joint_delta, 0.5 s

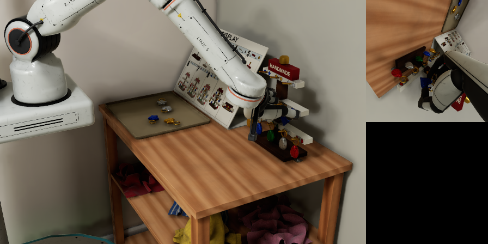R joints 46 51 87 -85 -73 -25, 701 -333 153, 92 -7 -37, -7 93 -35, 19, tips 24 38 155, 25 94 156, 9 63 91, -14 59 82, -31 58 74. Torso joints 567. Camera -146 -1335 726, 41 81 -42, 89 -45 -1

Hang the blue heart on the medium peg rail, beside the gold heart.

R492528466501501510485t500503499i501496499m500500500r500500500l501500501
